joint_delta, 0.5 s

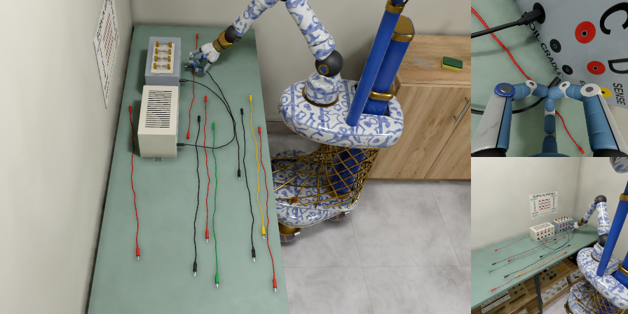R joints 30 39 8 112 -61 -18 94, 626 -155 42, 69 7 -72, 45 -82 35, 2, tips 0 -11 133, 5 3 130, -8 6 133. Torso joints 487. Base. Camera 438 1528 1397, -2 -65 -76, -100 -6 7

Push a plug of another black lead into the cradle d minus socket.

R473510498469542542510498t500504498i498499499m505496496 B500500500
